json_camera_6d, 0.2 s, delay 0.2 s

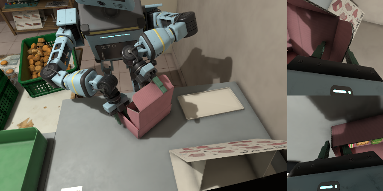R -101 116 903, 25 80 55, 73 -53 43, 36. L 71 -10 765, 62 78 -12, 27 -35 -90, 60. Base. Camera 808, -2 -65 -76
{"right": {"position": [-0.101, 0.116, 0.903], "rotation": [-0.635, -0.293, 0.714, 0.730, -0.531, 0.431], "gripper": 0.036}, "left": {"position": [0.071, -0.010, 0.765], "rotation": [0.737, -0.523, 0.428, 0.270, -0.353, -0.896], "gripper": 0.060}, "base": [0.000, 0.000, 0.000]}

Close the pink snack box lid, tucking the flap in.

{"right": {"position": [-0.103, 0.089, 0.867], "rotation": [-0.632, -0.291, 0.718, 0.730, -0.535, 0.426], "gripper": 0.036}, "left": {"position": [0.048, -0.041, 0.763], "rotation": [0.736, -0.523, 0.430, 0.305, -0.311, -0.900], "gripper": 0.066}, "base": [0.000, 0.000, 0.000]}
